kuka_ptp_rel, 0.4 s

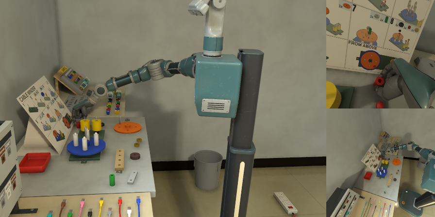R joints 74 45 -95 58 89 -30 27, 717 -281 845, 4 30 -95, 99 -12 0, 8, tips 15 30 124, 15 63 125, 6 44 71, -10 40 63, -21 40 56. Torso joints 709. Base. Camera 134 1171 1456, 8 -94 -32, -99 -10 3

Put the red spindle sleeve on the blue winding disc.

PTP_REL {A1 3.20, A2 1.77, A3 1.82, A4 2.07, A5 4.89, A6 -4.93, A7 -7.87}
GRIP(0.0)
SET_middle({middle_x 0.1, middle_y 0.1, middle_z -2.7})
SET_ring({ring_x 0.1, ring_y 0.0, ring_z -2.5})
SET_little({little_x -0.4, little_y -0.2, little_z -1.6})
